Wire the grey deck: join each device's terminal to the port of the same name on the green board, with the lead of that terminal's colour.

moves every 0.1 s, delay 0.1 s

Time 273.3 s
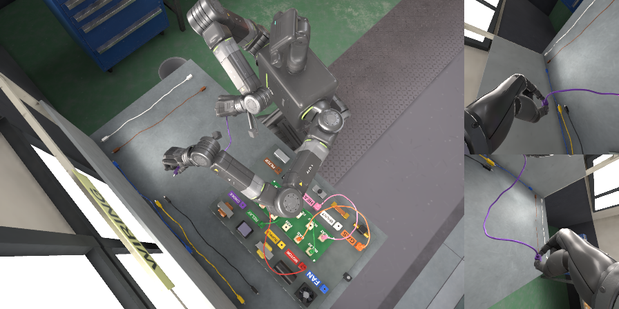C571 R498741370497593536401500490002t515535624i516558625m507545562r490543556l478542551e485669419 L456741316481593469586500448001t515465624i516442625m506455563r490457556l478458551e546727286

R509500465485475495500t502517494i503484494 L549500489514492492500
R508500466485475494500e481516499 L549501489514492493500
R507499466486475493500 L550500489514492493500
R506500465486475492500 L550500488514492493500
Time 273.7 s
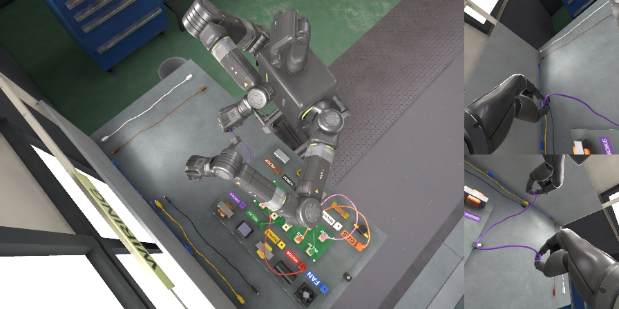C571 R501741354494599514411501455001t515535624i517558626m507545562r490543556l478542551e481672420 L477741311493599486591501458001t515465624i516442625m506455563r490457556l478458551e561729278

R506501464487475491500 L551501488515492494500
R506502464488475490500 L551502488515492494500
R506504464489475489500 L551503488515492495500e559507496
R506506463490475488500 L551505489515492495500e561503501
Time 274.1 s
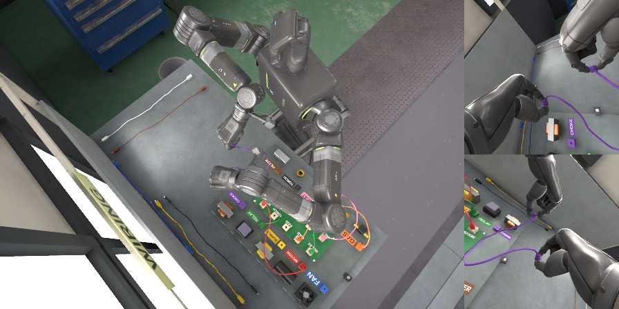C571 R504741337504600497432500426001t515535624i517558626m507545562r490543556l478542551e471681421 L498741306501600506595500468001t515465624i516442625m506455563r490457556l478458551e580732274

R506508462491475486500 L552507488515492496500e565503506
R506509461493474486500 L553508488515492496500
R505513461494475486500 L553511488514492496500
R505515461495475485500 L552512488514492497500
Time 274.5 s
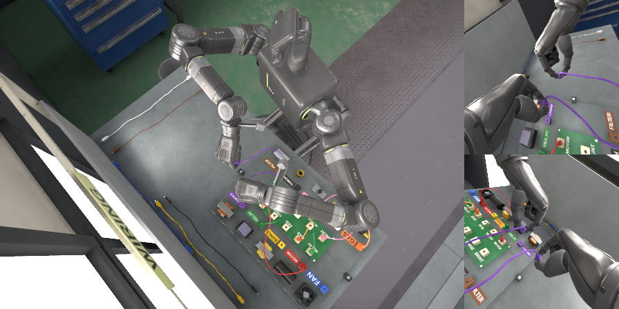C571 R508744321524597491463501407001t515535624i517558626m507545562r490543556l478542551e462696418 L520744301505596527598501479001t515465624i516442625m506455563r490457556l478458551e607733276

R505519460497475484500 L553515488515492498500
R506522459498475485500e513553458 L554518488515493498500
R506526461499476486500e523543456 L551522489513493499500
R506527465500479488500e532537454 L546525490512493499500e538482532
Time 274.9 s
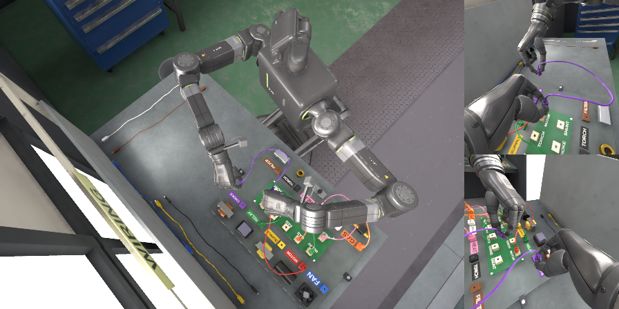C571 R510752304546589500498501400001t515535624i517558626m507545562r490543556l478542551e462717406 L541751296504589546599501490001t515465624i516442625m506455563r490457556l478458551e634725288

R505534470500482489500e539534454 L541531492510494499500
R505544474500485491500e546535456 L535540493508496500500
R503548483500490495500e541532466 L524544496505498500500
R502543494500495498500t503516494e527527480 L511541499
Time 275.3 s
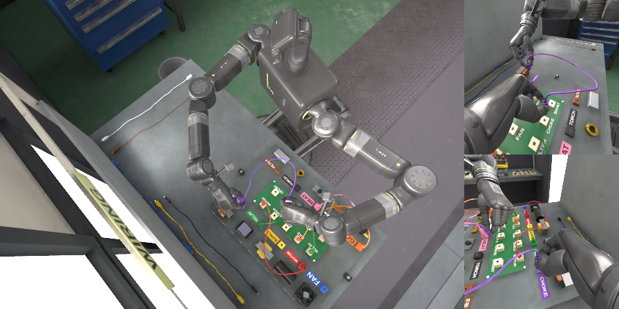C571 R513767291557581514522501403001t515535624i517558626m507545562r490543556l478542551e475731389 L557765293500582558600501498001t515465624i516442625m506455563r490457556l478458551e648719300

R500531501e514518492 L503529501500500499500
R499517503t503514496i501486495 L500516502
R500506503t502508498i500491497r500501499 L500506502
Rt502507498i501493498r500501500
